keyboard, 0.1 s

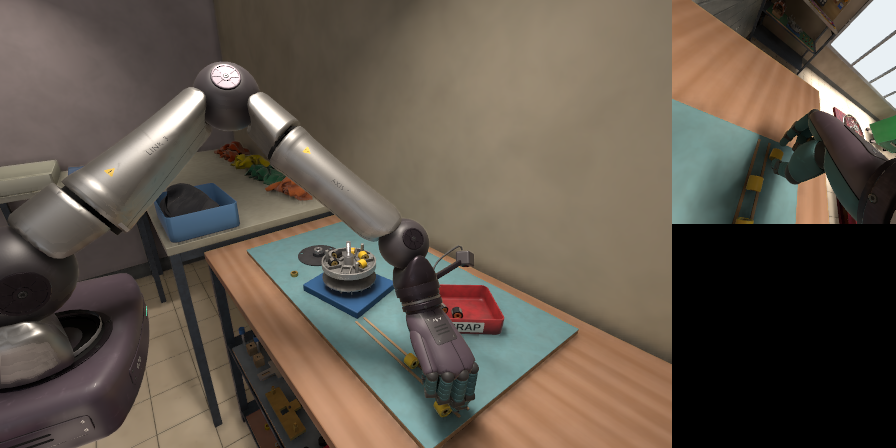R 152 451 370, 0 100 0, 38 0 -93, 12, tips 15 28 124, 15 66 126, 7 44 74, -10 40 66, -21 39 60. Base. Camera 502, -1 41 91, 100 3 0

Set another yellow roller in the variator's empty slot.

> f5 x1
